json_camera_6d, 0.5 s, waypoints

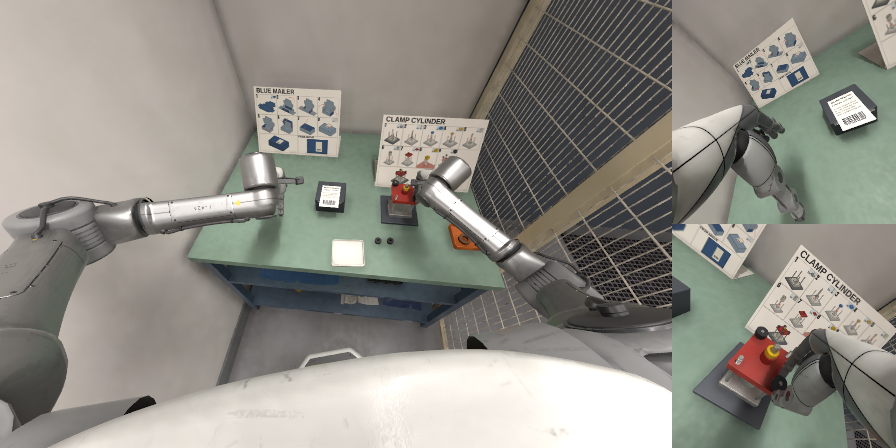R 301 -102 830, -1 59 81, 9 -81 58, 10, tips 15 32 134, 18 68 135, 7 47 76, -11 44 67. L -173 -87 731, 0 58 81, 16 80 -57, 104, tips 9 10 133, 25 -112 135, 6 -113 135, -11 -113 131. Base. Camera 755, 0 -58 -82
{"right": {"position": [0.301, -0.102, 0.830], "rotation": [-0.996, -0.079, 0.049, 0.092, -0.807, 0.583], "gripper": 0.010, "thumb": [0.015, 0.032, 0.134], "index": [0.018, 0.068, 0.135], "middle": [0.007, 0.047, 0.076], "ring": [-0.011, 0.044, 0.067]}, "left": {"position": [-0.173, -0.087, 0.731], "rotation": [0.988, -0.127, 0.092, 0.157, 0.804, -0.573], "gripper": 0.104, "thumb": [0.009, 0.010, 0.133], "index": [0.025, -0.112, 0.135], "middle": [0.006, -0.113, 0.135], "ring": [-0.011, -0.113, 0.131]}, "base": [0.000, 0.000, 0.000]}

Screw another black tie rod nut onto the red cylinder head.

{"right": {"position": [0.299, -0.104, 0.831], "rotation": [-0.562, -0.675, 0.478, 0.827, -0.459, 0.324], "gripper": 0.000, "thumb": [0.016, 0.036, 0.133], "index": [0.019, 0.065, 0.134], "middle": [0.007, 0.047, 0.073], "ring": [-0.011, 0.044, 0.065]}, "left": {"position": [-0.174, -0.087, 0.732], "rotation": [0.988, -0.128, 0.090, 0.157, 0.804, -0.574], "gripper": 0.104, "thumb": [0.009, 0.010, 0.133], "index": [0.025, -0.112, 0.135], "middle": [0.006, -0.113, 0.135], "ring": [-0.011, -0.113, 0.131]}, "base": [0.000, 0.000, 0.000]}
